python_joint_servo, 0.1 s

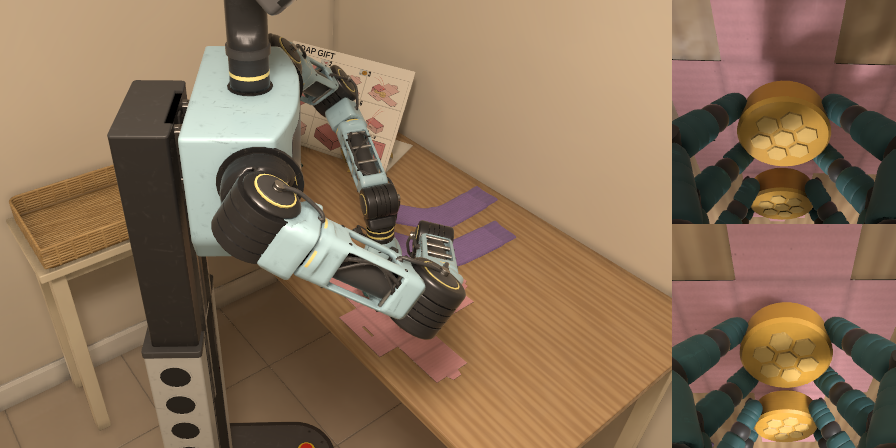R joints 59 6 -102 78 -110 63 43, 356 67 55, -10 15 -98, -82 -57 0, 45, tips 19 -29 131, 19 32 131, -19 28 131, -19 -25 130. L joints 41 52 -91 119 39 -63 -68, 309 133 54, 9 -14 -99, 82 58 0, 45, tips 19 30 131, 19 -30 131, -19 -28 130, -19 27 131. Torso joints 823. Base. Camera 134 -909 1032, 5 79 -61, 100 -4 3
right.servo_j([1.038, 0.108, -1.784, 1.368, -1.927, 1.107, 0.743])
right.gripper.move(0.045)
right.move_thumb(0.019, -0.029, 0.131)
right.move_index(0.019, 0.032, 0.131)
right.move_middle(-0.019, 0.028, 0.131)
right.move_ring(-0.019, -0.025, 0.130)
left.servo_j([0.713, 0.903, -1.594, 2.071, 0.675, -1.097, -1.187])
left.gripper.move(0.045)
left.move_thumb(0.019, 0.030, 0.131)
left.move_index(0.019, -0.030, 0.131)
left.move_middle(-0.019, -0.028, 0.130)
left.move_ring(-0.019, 0.027, 0.131)
torso.move(0.823)
base.move(0.000, 0.000, 0.000)

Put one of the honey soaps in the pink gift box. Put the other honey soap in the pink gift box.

right.servo_j([1.037, 0.105, -1.785, 1.365, -1.927, 1.109, 0.744])
right.gripper.move(0.031)
right.move_thumb(0.019, -0.019, 0.129)
right.move_index(0.019, 0.018, 0.128)
right.move_middle(-0.019, 0.016, 0.128)
right.move_ring(-0.019, -0.017, 0.128)
left.servo_j([0.713, 0.907, -1.594, 2.072, 0.675, -1.093, -1.189])
left.gripper.move(0.030)
left.move_thumb(0.019, 0.023, 0.129)
left.move_index(0.019, -0.018, 0.128)
left.move_middle(-0.019, -0.019, 0.128)
left.move_ring(-0.019, 0.018, 0.128)
base.move(0.001, -0.002, -0.010)
